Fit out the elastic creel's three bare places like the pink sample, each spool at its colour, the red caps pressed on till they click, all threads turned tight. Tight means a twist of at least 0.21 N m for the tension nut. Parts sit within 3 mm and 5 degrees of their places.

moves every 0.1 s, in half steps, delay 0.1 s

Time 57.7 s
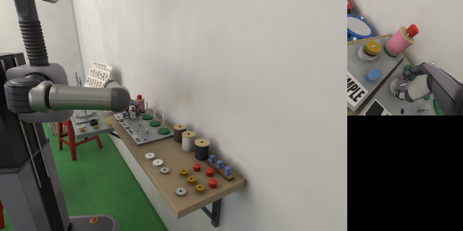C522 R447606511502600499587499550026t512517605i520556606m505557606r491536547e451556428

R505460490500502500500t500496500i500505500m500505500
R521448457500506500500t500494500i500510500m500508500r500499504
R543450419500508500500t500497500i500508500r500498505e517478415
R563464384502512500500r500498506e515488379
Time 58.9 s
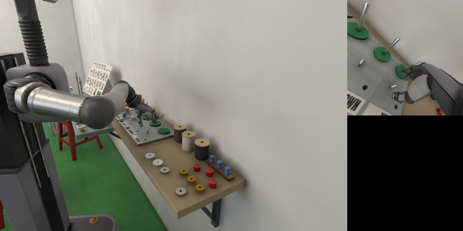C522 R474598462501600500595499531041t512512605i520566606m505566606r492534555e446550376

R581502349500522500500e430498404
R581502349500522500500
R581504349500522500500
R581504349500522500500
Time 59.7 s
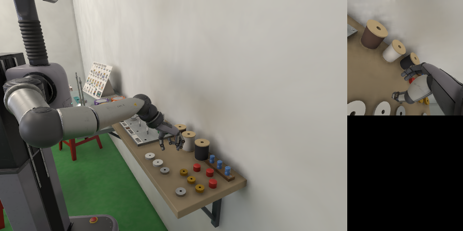C522 R502599413500600500600500509041t512512605i520566606m505566606r492534555e427549354

R575512357498514500500
R559526388498512500500
R541536421
R522534461
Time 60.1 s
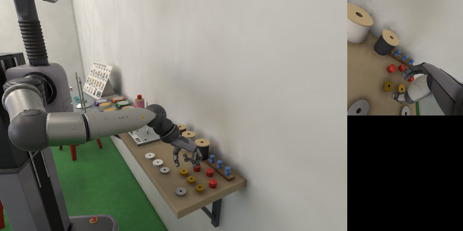C522 R514602391499600500600501501041t512512605i520566606m505566606r492534555e426549353

R509522483500502498500
hold
hold
hold
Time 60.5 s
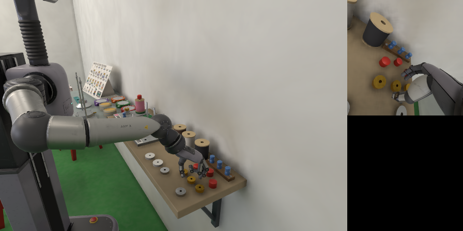C522 R516606388500600500600500500041t512512605i520566606m505566606r492534555e426550354

hold
hold
hold
R498496504
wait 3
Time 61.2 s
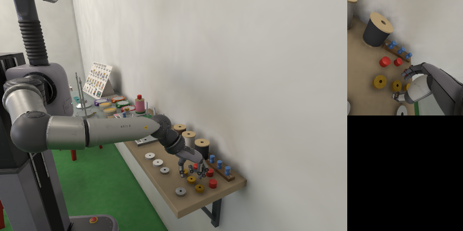C522 R516606388500600500600500500041t512512605i520566606m505566606r492534555e426550354

R498498502
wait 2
R498514502t501505500i500495500m500494500
R498528502
R498530502t500506500i500494500
R498518502t500506500i500494500m500494500
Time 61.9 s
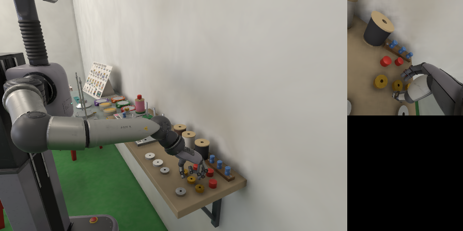C522 R515608388500600500600500500033t513516605i520562606m505561606r492534555e426551354

Ri500494500m500494500
R498502502t500505500i500494500m500494500
Rt500506500i499494500m500494500
Rt500501499i499493499m500499499
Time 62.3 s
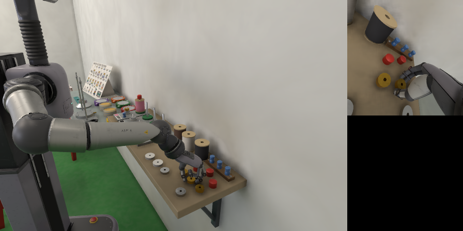C522 R515610388500600500600500500023t513520605i520556606m505556606r492534555e426551354

Rt500505498i499497499m500497498
R498498502t501512496i499496498m500495497r500500498
R498492502t502517496i499495498m500493498
R498482502t502514497m500495498r500500497
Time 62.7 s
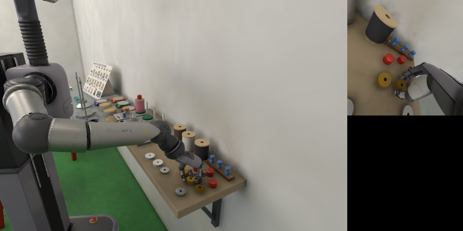C522 R515610388500600500600500500021t512521604i520555605m505555605r492534555e426551354

R498466502
R500456502t501512497m500494498r500500498e496492496
R500462500i499493498r500500498e496494496
R498476500t501513497r500500498e498500498
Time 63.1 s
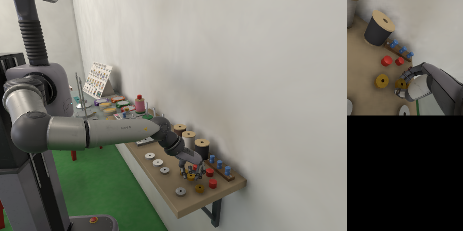C522 R515605388500600500600500500021t513522604i520555605m505555605r492534552e426550353

R498490500r500500498
Rr500500498
Rt501514496m499493497r500501498
Rr500501498
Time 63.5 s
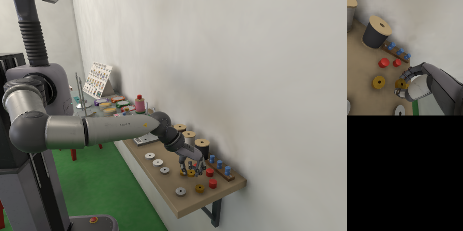C522 R515604388500600500600500500021t513522604i520555605m505555605r492534550e425550353

R495484510500498500500t501515496i499492498
R488458525500492500500r500501499
R469444556500482500500r500501499
R448448595500470500500
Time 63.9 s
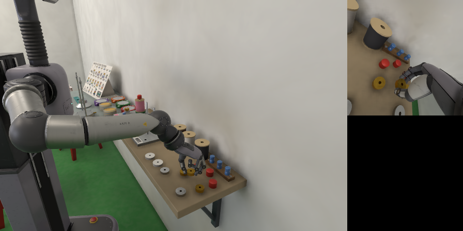C522 R514601390500600500600500502020t512522604i520555605m505555605r492535548e425548353

R428464631500462500500r500501499
R419478649500454500500e506496506
R414486658500448500500t502516496m500493498e517500513
R414488660500442500500e527502520
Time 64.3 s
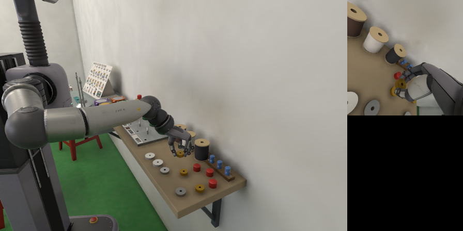C522 R504595409500600500597500523020t512522604i520555605m504555605r492536547e426547353

R412490660500438500500e536500528
R412490660500436500500e544504537
R412490660500434500500
R412490660500432502500
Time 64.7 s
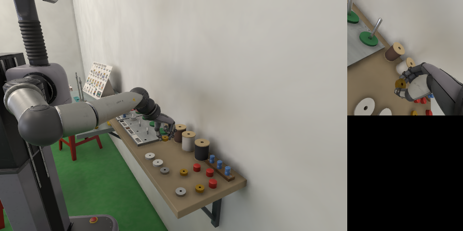C522 R491594432501600500586500550020t512522605i520555606m505555605r492536547e430547357

R414492660500432502500
R414492660500432502500e567502580
R414490660500434500500e568504592
R412490660502436500500e567502606
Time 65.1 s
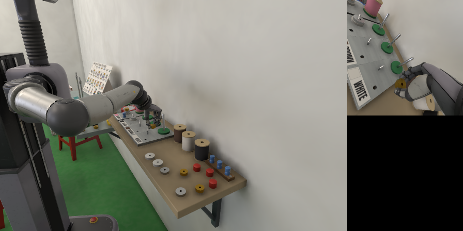C522 R477592457500600499562500579020t512522605i520555606m505555605r492536547e440547367

R412490658502438500500e562498620
R412490658500442500500e556498629
R412490658500446500500e547498639
R412492660500450500500e535500646
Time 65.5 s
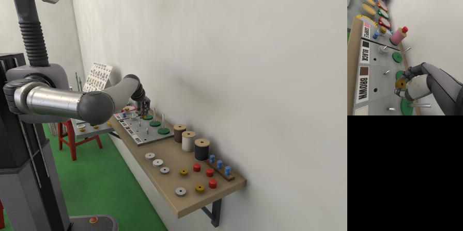C522 R461591486500600500527500596020t512522605i520555606m505555605r492536547e452547392

R421504643502458500500e521510641
R435526616502468500500
R455538579502478500500i499491497
R475536542
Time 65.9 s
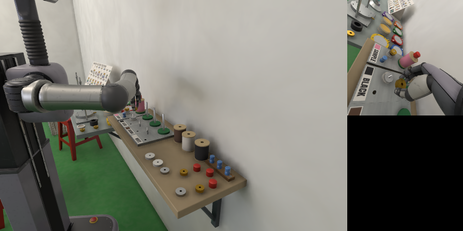C522 R449592508500600500504500600020t512522605i520555606m505555605r492536547e454549411

R489524517
R496514504
Rt501511497i498494498m501495498
hold
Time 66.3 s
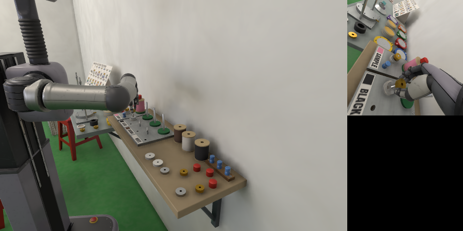C522 R447596511500600500500500600020t512522605i521555605m505555605r492536547e454550414

hold
hold
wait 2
R500500498t501513497m499494498
hold
